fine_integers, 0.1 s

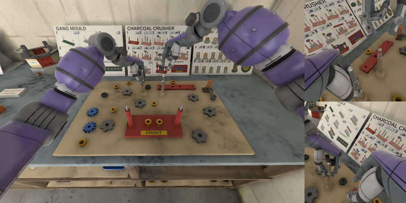R 628 -60 186, -17 29 -94, 88 47 -1, 12, tips 15 28 125, 15 66 125, 6 44 75, -10 40 66. L 631 48 105, -17 -30 -94, -87 50 0, 1, tips 15 -35 124, 17 -58 125, 6 -44 71, -10 -40 63. Base. Head 0 45. Camera 187 0 407, 71 0 -71, 0 -100 0
62775,-6008,18558,-14544,-24264,-2419,1222,1523,2766,12455,1501,6617,12537,618,4360,7484,-1013,4009,6626,63102,4751,10503,14189,-24434,2456,105,1497,-3487,12373,1653,-5828,12518,647,-4356,7145,-975,-4039,6340,0,0,0,-9,7864

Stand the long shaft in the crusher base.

62756,-6010,18577,-14544,-24267,-2423,1252,1538,2747,12498,1546,6591,12502,606,4423,7428,-1026,4008,6657,63106,4641,12464,14183,-24437,2475,0,1703,-5100,11780,1878,-4229,11914,647,-4356,6909,-975,-4041,6107,-9,25,0,-11,7863
